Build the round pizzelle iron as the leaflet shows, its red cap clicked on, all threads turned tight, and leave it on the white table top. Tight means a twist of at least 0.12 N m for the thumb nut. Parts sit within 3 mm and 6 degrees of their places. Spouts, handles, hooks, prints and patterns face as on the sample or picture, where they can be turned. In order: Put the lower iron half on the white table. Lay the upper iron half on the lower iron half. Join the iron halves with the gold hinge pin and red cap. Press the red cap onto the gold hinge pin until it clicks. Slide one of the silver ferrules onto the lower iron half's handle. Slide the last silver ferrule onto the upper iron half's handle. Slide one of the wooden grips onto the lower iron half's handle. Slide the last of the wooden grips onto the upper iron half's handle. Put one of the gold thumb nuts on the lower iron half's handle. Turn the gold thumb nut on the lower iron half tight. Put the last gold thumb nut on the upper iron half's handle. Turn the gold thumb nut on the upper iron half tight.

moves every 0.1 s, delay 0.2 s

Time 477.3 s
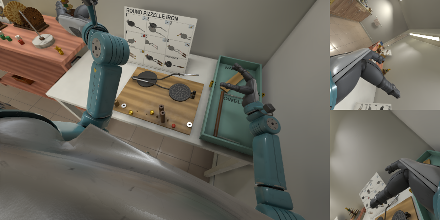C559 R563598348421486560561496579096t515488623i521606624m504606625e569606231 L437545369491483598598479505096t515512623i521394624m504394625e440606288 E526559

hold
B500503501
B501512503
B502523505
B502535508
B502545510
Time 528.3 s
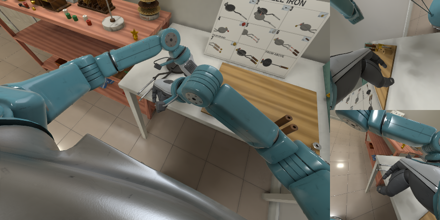C559 R493601316471595489463500593015t515526624i515568625m507544574e574581263 L535612351539587532437500577024t515480624i515426625m506457574e441573325 E526559

R529489475504494496500 L516478457495510508500
R536487470504492496500 L517477456495510508500
R538486468504491495500 L516477456494510508500
R539486468504491495500 L515479459495509508500
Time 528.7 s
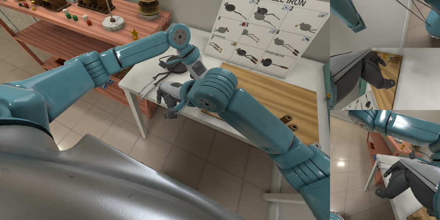C559 R500598310475596491459498591031t515515624i515579625m507544575e582581260 L539605339535591524445499583034t515487624i515419625m506457574e446571326 E526559

R542487471504491495500 L509487475497506505500
R544489474504491495500 L503495491
R546491478504491495500
R548493481505491495500
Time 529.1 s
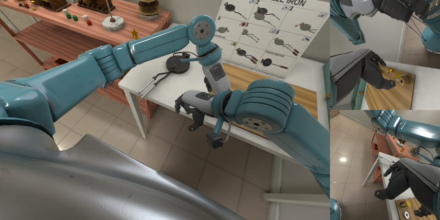C559 R517592298482598495447495585034t515513624i515581625m507544575e598578250 L545597323528595515455499589036t515488624i515418625m506456574e456567327 E526559

R550495484505491495500
R550496487504491495500
R550497491504491495500
R551499493504491496500
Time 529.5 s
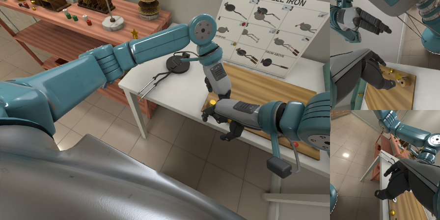C559 R538589289490599501436493577035t515513624i515581625m507544575e614571234 L545597322528595514456500590036t515488624i515418625m506456574e456567327 E526559

R552500494504492496500
R552500494504492495500
R551500494504491495500
R551500495505491495500
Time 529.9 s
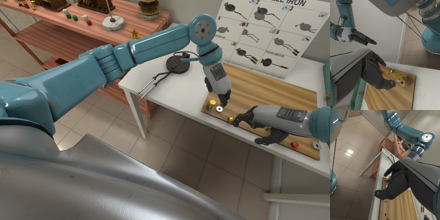C559 R560589286495600506427492568035t515513624i515581625m507544575e624562215 L545597322528595514455500590036t515488624i515418625m506457574e456567327 E526559

R552501495505492495500
R552502495504492495500
R551505496504491495500
R551508497505491494500
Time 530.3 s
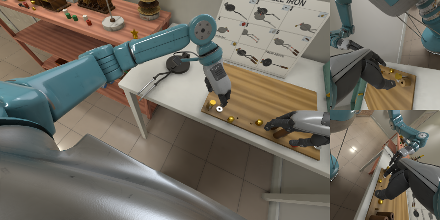C559 R582589284501599513418493558035t515513624i515581625m507544575e627555201 L545597323528595514455500590036t515488624i515418625m506456574e456567327 E526559

R550514499506490494500
R546520501505490494500
R536531506505490494500e499508506
R526539509505491495500 L500500500
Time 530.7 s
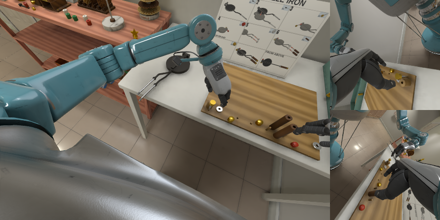C559 R604592283506598520411495546035t515513624i515581625m507544575e627552195 L545597323528595514455500590036t515488624i515418625m506457574e457567327 E526559

R518536509504493496500
R511527507503495496500
R505514504
R501505501
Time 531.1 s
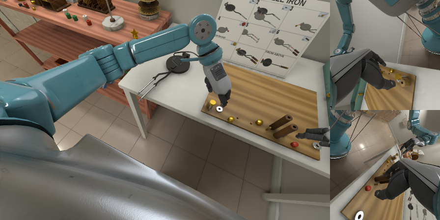C559 R616606287508596528406498534035t515513624i515581625m507544575e626557199 L545597322528595514455500590036t515488624i515418625m506456574e456567327 E526559

hold
hold
hold
hold
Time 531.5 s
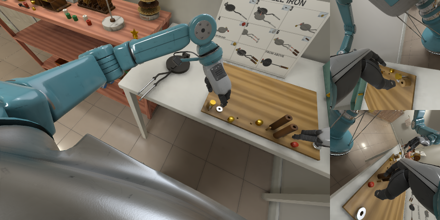C559 R618610288510595530405500532035t515513624i515581625m507544575e625559200 L545597322528595514455500590036t515488624i515418625m506456574e456567327 E526559

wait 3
R500500501
hold
R500500501
hold
hold
L500500504
L501500508
L501500506
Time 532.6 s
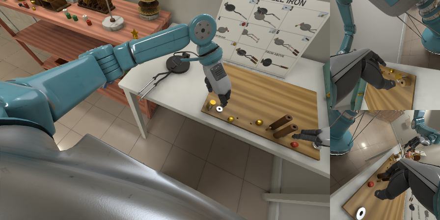C559 R618610288510595530405500532035t515513624i515581625m507544575e625559200 L545597322528595514455500590036t515488624i515418625m506457574e457567327 E526559

hold
L500500500
hold
hold
hold
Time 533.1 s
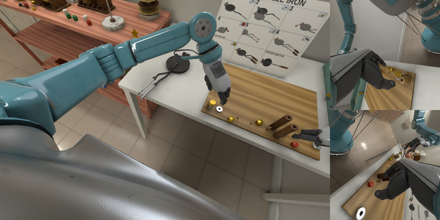C559 R618610288510595530405500532035t515513624i515581625m507544575e625559200 L545597325528595514455500590036t515488624i515418625m506456574e457566327 E526559

hold
R500505499504500499500t500506500i500495500 L499505500503500494500t500493500i500505500
R500511498509500497500 L499510499506500488500
R500514498512500496500i500495500 L498513498507500485500t500494500i500505500
R501513499512500496500t500504500i500496500 L498512498507500485500t500497500i500505500
R500514499512500496500t500499500i500499500 L498513499507500485500t500495499i500506499
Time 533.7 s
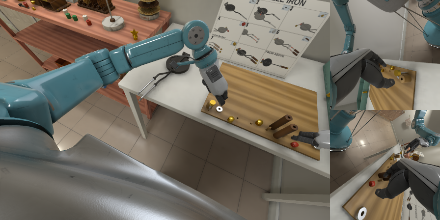C559 R618613288513592537405500532028t515517624i515576625m507544575e625559197 L545600324538590519455500590028t515482625i515422625m506456574e453569326 E526559

R500515498511500496500t500505500i500494500m500500499 L499513499507500485500t500499500i500501500
R500513498508500497500t500501500i500499500m499500500 L499514499507500486500t500495499i500505499
R500511499505500498500t500505500i500495500m500500499 L499514499506500488500t500501500i500499500
R500510500t500500501i500501500m499500500 L499514499504500493500
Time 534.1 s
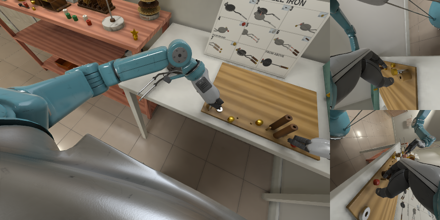C559 R618618288517584552405500532023t515520624i515572625m507544574e624559191 L546605324557578528455500590022t515479624i515427625m506457574e443577322 E526559

R500509500 L499512500502500497500i500498501
Rt500499500m500500501 L500507500
R500502500 L500503500
hold
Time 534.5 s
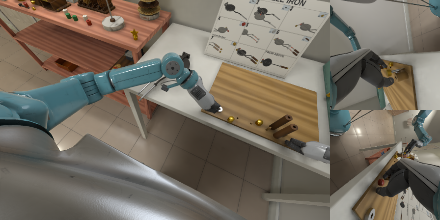C559 R618622288518582554405500532022t515521625i516572625m506544574e623561190 L545610324563570532455500590023t515479624i515426625m506457574e438582318 E526559

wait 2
Rt501506500i500496500 Lt500495500i500505500
Rt501512500i500490500
Rt500512500i500489500 Li500505500
Rt501505499i501496499m500500499 Lt500497500i500506500
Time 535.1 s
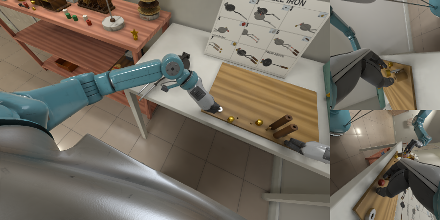C559 R618622288518582554405500532021t515522624i515572625m506544575e623561190 L545610324563571532455500590022t515479624i515428626m506457574e438582318 E526559

Rt502515495i502485495m500500497 Lt500497500
Rt503525491i504476491 Lt500497500i500506500
Rm500500497 Lt500497500i500506500
Rt502515496i502486496m500500497 Lt500497500i500506500
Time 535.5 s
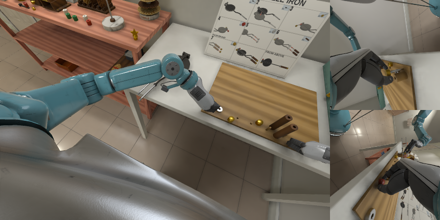C559 R618622288518582554405500532006t515533624i516563624m506544573e623561190 L545610324563571532455500590013t515474624i516435626m507457574e438582318 E526559

Rt502510497i502490497m500500497 Lt500501500i500503499
Rt502511497m500500497 Lt501490497i502511496m500500499
Rt501510497i501490497m500500497 Lt502479494i504520492m500500497
Rt501513496i502488496m500500497 Lt503471489i505526488
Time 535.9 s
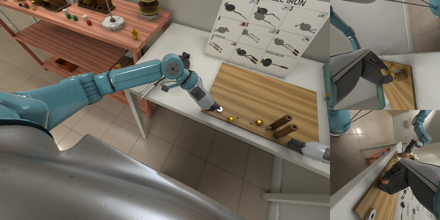C559 R618622288518582554405500532004t515534624i516561625m506544570e623561190 L545610324563571532455500590010t515473624i515439626m507456574e438582318 E526559

Rt501512496i502489496m500500497 Lm500500497
Rt501510497i501490497m500500497 L500500500t503472490i504527488m500500497
Rt502513496i502488496m500500497 Lt503473490m500500497
Rt502511496i502489496m500501498 Lm500500497
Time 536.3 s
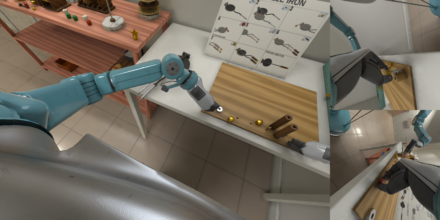C559 R618622288518582554405500532004t515534624i516561625m507544566e623561190 L545610324563571532455500590007t516470624i516441625m507456571e438582318 E526559

Ri502490497
R500499500t502513496i502488496 L500499500m500500497
R500493500t501512497i502489497 L500495500
R500485501t501510497i501490497 L500490500m500500497e500493505
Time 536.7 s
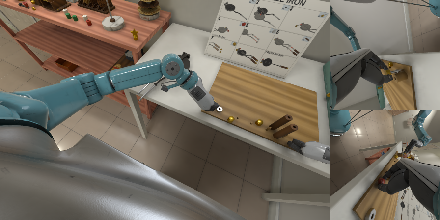C559 R618622288518582554405500532004t515534623i516561625m507545563e623561190 L545610324563571532455500590007t515471624i516441625m507456567e438582318 E526559

R500476501 L500484500
R500470500 L500481500
R500468500 L500480500m500499499
R500469500 L500480500
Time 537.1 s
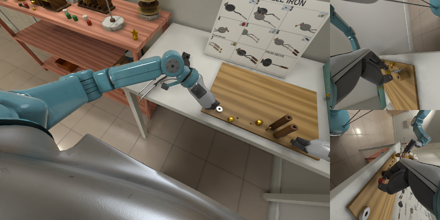C559 R618615288519582554405500532004t515534624i515562625m507545563e624556189 L545605324563571532456500590007t515471624i516441625m507456564e438580320 E526559

R500469500 L500480500
R500470500 L500480501
R501475500 L500484500
R500482500 L500488500
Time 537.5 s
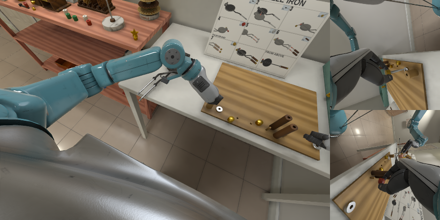C559 R618603288518582554405500532004t515534624i515562625m507545563e625552187 L545598324563571532455500590007t515471624i516441625m507455563e438577322 E526559

R500490500
hold
hold
hold
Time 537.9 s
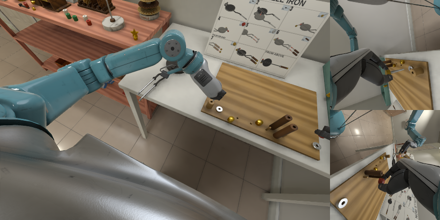C559 R618595288518582554405500532004t515534624i515562625m507545563e626549187 L545592324563571532455500590007t515471624i516441625m507455563e439575323 E526559

B504501500
B512504500
B524509500
B536514500
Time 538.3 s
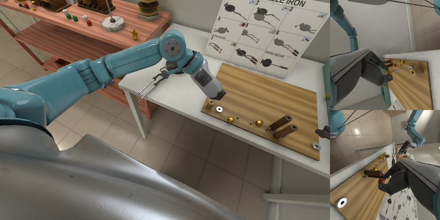C559 R618595288518582554405500532004t515534624i515562625m507545563e626549187 L545592324563570532455500590007t515471624i516441625m507455563e439575323 E526559

B545518500
B552521500
B556522500
B556522500
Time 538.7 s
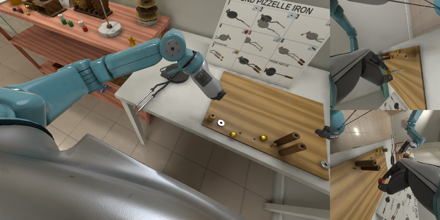C559 R618595288518582554405500532004t515534624i515562625m507545563e625549184 L545593324563571532455500590007t515471624i516441625m507455563e439575320 E526559

B554521500
L500499499 B549519500
B541516500
B530512500
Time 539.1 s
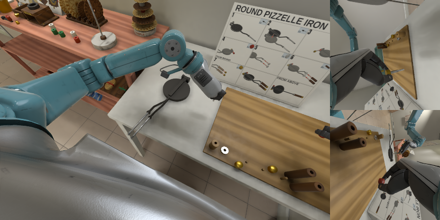C560 R618595288518582554405500532004t515534624i515562625m507545563e626549187 L545593324563571532455500590007t515471624i516441625m507455563e439575323 E526559

B519507500
B507503500
hold
hold
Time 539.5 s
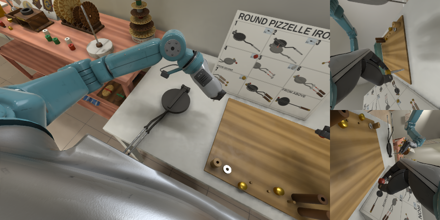C560 R618595288518582554405500532004t515534624i515562625m507545563e626549186 L545593324563571531456500590007t515471624i516441625m507455563e439575322 E526559

hold
hold
Rt500509497
hold
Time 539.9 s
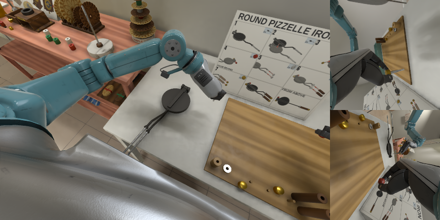C559 R618595288518582554405500532004t515534624i515562625m507545563e626549187 L545593324563571532456500590007t515471624i516441625m507455563e439575323 E526559

Rt500510497i502488496
hold
hold
hold
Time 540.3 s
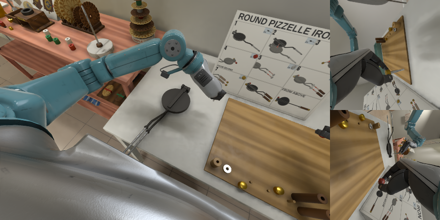C559 R618595288518582554405500532004t514534624i516561625m507545563e626549187 L545593324563571532455500590007t515471624i516441625m507455563e439575323 E526559

R500497500 L500497500
R500490500e496504499 L500490500e502495495
R500482500e493507500 L500482499e503489491
R500481499e491508501 L500480499e503486490
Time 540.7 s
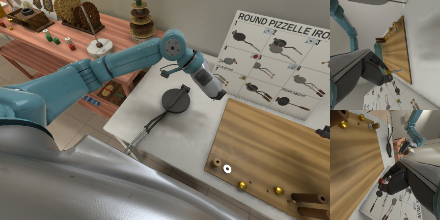C560 R618594288518582554405500532004t514534624i516561625m507545563e625551187 L545592325563571532455500590007t515471624i516441625m507455563e439575323 E526559

R500486499e491511503 L500486500e503489492
R500494501e492515504 L500494501e502496494
Re495513503
L500500500
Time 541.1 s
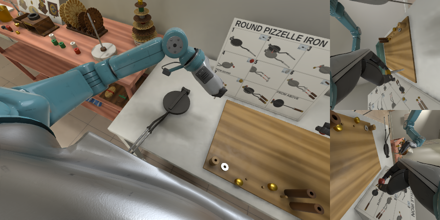C559 R620595291518582554405500532004t514534624i516561625m507545563e624560190 L547593327563571532456500590007t515471624i516441625m507455563e442578323 E526559

hold
hold
hold
R492502506497505505500 L496502505495495502500
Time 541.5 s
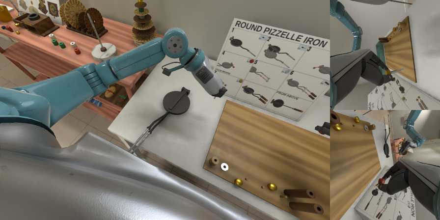C559 R620595291518582554405500532004t514534624i516561625m507545563e622563191 L547593327563571532455500590007t515471624i516441625m507455563e442578322 E526559

R484505512495510510500 L492505510489489503500
R477507519492515514500 L487508515484484505500
R472509522490518517500 L485510518481481506500
R470509524490519518500 L484510521479479506500
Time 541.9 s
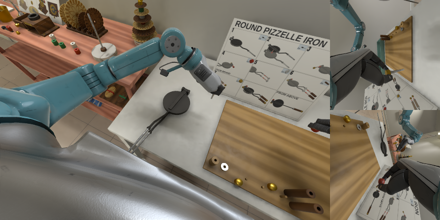C559 R615597294515586548409493541004t514534624i516561625m507545563e622565193 L544594330558576530446508584007t515471624i516441625m507455563e441579322 E526559

R470509524490520519500t502512496i502488496 L484511521479479506500
R470510524490520519500t502511497i502489497 L484510520479479506500
R470511523490520519500t502512496i502488496 L484511520479479507500
R471510523490520519500t502515495i502485495 L484510521479479507500
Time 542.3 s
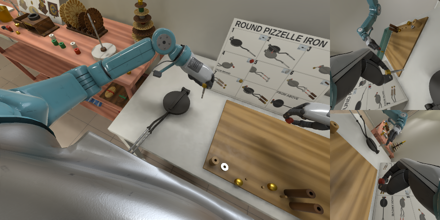C559 R602601303502595531429480567004t514534624i516561625m507545563e620572203 L537599338543588520423524559007t515471624i516441625m507455563e436579320 E526559

R471510523489520519500t502512496i502488496 L483511521479480506500
R471511523489520519500t502510497i502489497 L483511521479480506500
R471511523490520519500t501513496i502486496 L483511521480479507500
R471511523490520519500t502516495i503483494 L483511521480479507500
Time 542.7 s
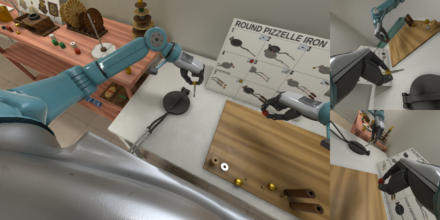C559 R589606312483597518457476587004t515534624i516561625m507545563e615579213 L529604346530595502407529524007t515471624i516441625m507455563e433579320 E526559

R471511522490520519500t502519493i503481492 L483512522479479506500
R471511522490520519500t503522492i504479491 L483512522479479506500
R471512521490520519500t503524491i504477490 L482512521479479507500
R471512521490520519500t503525489i504476489 L482512521480479507500
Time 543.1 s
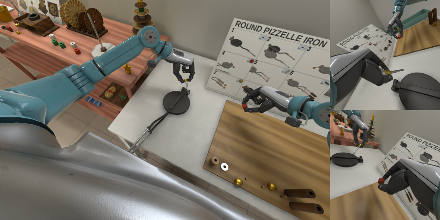C559 R575610322460591512491483598003t515534624i516560625m507545563e608586222 L522609354524595480403522486007t515471624i516441625m507455563e431579320 E526559

R471512522489520519500t503525490i503475489 L482513521480479507500
R470512522489520519500t504525490 L482513521479480506500
R470513521490520518500 L482512521479480506500
R470513520490520518500t504523490i504477490 L482513521480479507500
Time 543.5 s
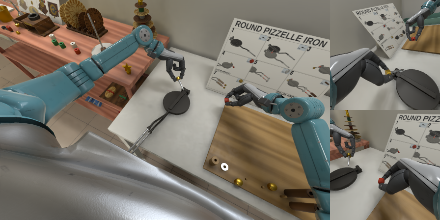C559 R562615331440579512522501598002t514535623i516560625m507545563e597593230 L514614362524588459412503453007t515471624i516441625m507455563e431578321 E526559

R470512521490520519500t504522491i504479491e470508515 L482513521480479507500
R470514521490520519500t504520493i502480492e479502515 L482515520479479507500
R471517520490519517500t505519493i500479491e487498515 L483517518480480506500
R476522516493514512500i502479491e491497513 L490523512486485505500
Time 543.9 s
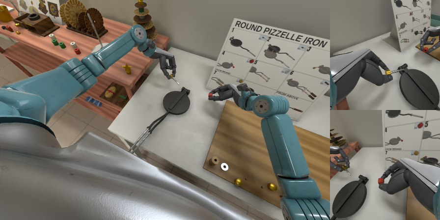C559 R549620341425562521545525586002t513536623i519560625m507545563e583598237 L506620371533574442430477432007t515471624i516441625m507455563e434576323 E526559

R483525512496508507500i501480492 L498527504492492503500
R489520508 L504521498496496502500
R492511506t504517494i501483493 L506511496
R495503503t503510497i502490497m500500499 L504504497501500500500
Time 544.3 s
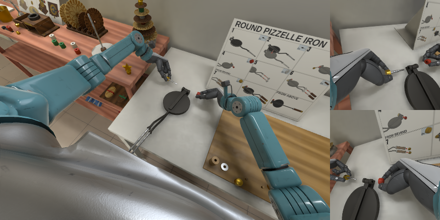C559 R539630347420552529554541574003t515535624i516560625m507545563e576598243 L504630374540564435446459426007t515471624i516441625m507455563e441575324 E526559

Rt501507498i501493498
R500500500
hold
hold
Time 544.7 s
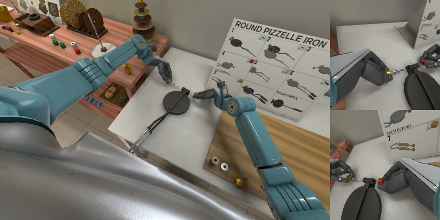C559 R537631348420553529554541574004t517534624i515561625m507545562e575598244 L505631373540565435446460426007t515471624i516441625m507455563e441576323 E526559

hold
Rt500509497i501491497m500500501
hold
R500500499
Rt500510497i501490497
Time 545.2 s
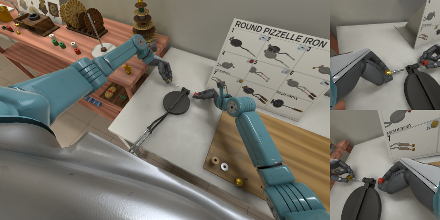C559 R537631348420553529554541574004t516534624i515561625m507545562e575598244 L505631373540565435446460426007t515471624i516441625m507455563e441576323 E526559

Ri502489497
Rt501511497
Rt501511497i502488496
hold
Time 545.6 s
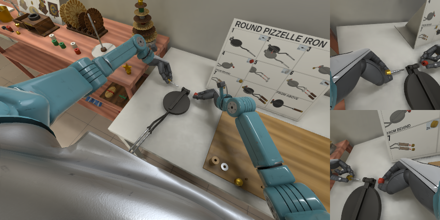C559 R537631348420553529554541574004t516534624i515561625m507545563e575598243 L505631373540565435446460426007t515471624i516441625m507455563e441576323 E526559

Rt501510497i502489496 L503500498
Ri502490497 L507501495
L509501493499500499500
L509500493
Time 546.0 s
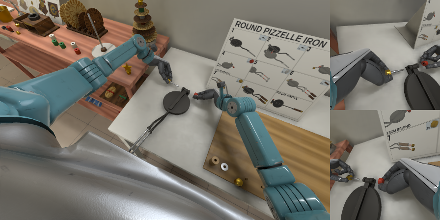C559 R537631348420553529554541574004t516534624i516561625m507545563e575598243 L506631373540565435446460426007t515471624i516441625m507455563e441576323 E526559

L508500493500499500500
L507501494
L507500495
L509500494
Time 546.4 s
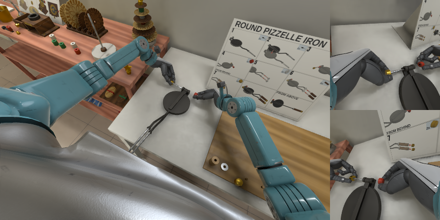C559 R537631348420553529554541574004t516534624i516561625m507545563e575598243 L509631370541564435446460426007t515471624i516441625m507455563e440578322 E526559

L510500493
L511500492
L511500491
L511500491
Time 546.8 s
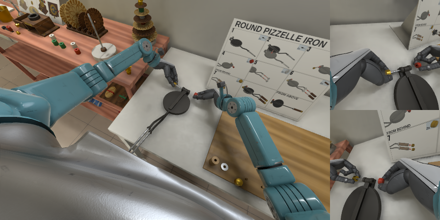C559 R537631348420553529554541574004t516534624i516561625m507545563e575598243 L513631367541564435447460426007t515471624i516441625m507455563e441579321 E526559

L511500491
L512500492e500501500
Rt501509497i501490497 L510500493
hold
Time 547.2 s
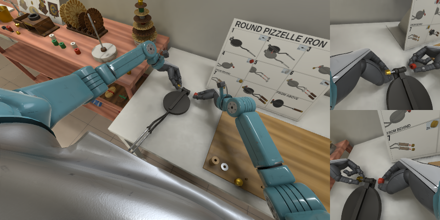C559 R537631348420553529554541574004t516534624i516561625m507545563e575598243 L517631364541565436447460426007t515470624i516441625m507455563e441581320 E526559

L501500498
hold
hold
Rt500510497i501489496
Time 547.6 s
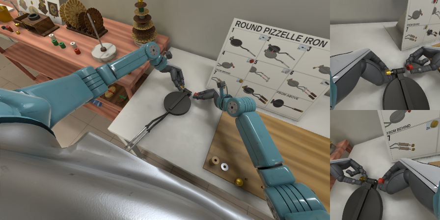C559 R537630348420553529554541574004t516534624i516561625m507545563e575598243 L520631362541564435446460426007t515470624i516440626m507455563e441580320 E526559

hold
hold
Rt501511497 L500501500500504500500t505472489i505526488
L501501500500507500500
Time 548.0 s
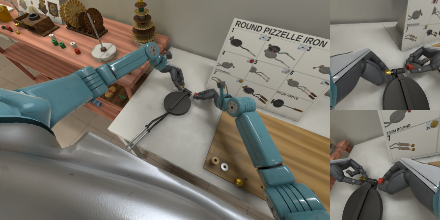C559 R537630348420553529554541574004t515534624i516561625m507545563e575598243 L520631362541564435446460426007t515470624i516440626m507455563e441580320 E526559

L503500499
L505500497
L505499496
L504500496
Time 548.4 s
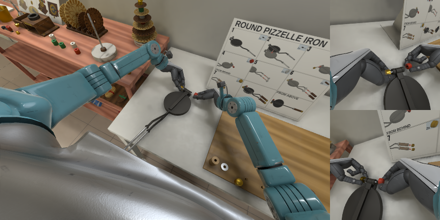C559 R537630348420553529554541574004t515534624i516560625m507545563e575598243 L521631362537564433442459429007t516470624i516440626m507455563e444579321 E526559

L502500498
L501500499
hold
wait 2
Lt502473489
